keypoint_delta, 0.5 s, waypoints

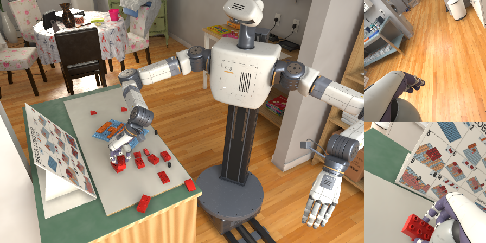R -261 805 845, -1 100 0, -97 -1 -25, 15, tips 15 26 124, 15 67 125, 7 45 63, -10 42 56, -22 42 51. L 415 761 570, 0 100 0, 58 0 82, 96, tips 15 12 123, 21 -106 124, 4 -106 125, -13 -107 122, -28 -104 102. Base. Camera 888, 0 58 81, 100 1 0

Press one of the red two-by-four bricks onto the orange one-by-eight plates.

R450501691481500506523500493t502519495i503481494m500500500r500500501l501499501 L500500500501501499501501499 B500500500
